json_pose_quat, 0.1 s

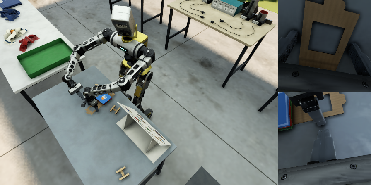R 538 -98 60, 2 72 -69, 100 -2 0, 0. L 532 10 12, 3 0 -100, -2 -100 0, 94. Base. Camera 902 823 1256, -47 -39 -79, -63 78 0
{"right": {"position": [0.538, -0.098, 0.060], "rotation": [0.274, -0.659, -0.642, -0.280], "gripper": 0.000}, "left": {"position": [0.532, 0.010, 0.012], "rotation": [0.001, 1.000, -0.012, 0.013], "gripper": 0.094}, "base": [0.000, 0.000, 0.000]}

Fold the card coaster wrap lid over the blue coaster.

{"right": {"position": [0.539, -0.098, 0.059]}, "left": {"position": [0.532, 0.010, 0.010], "rotation": [0.002, 1.000, -0.012, 0.013], "gripper": 0.079}}
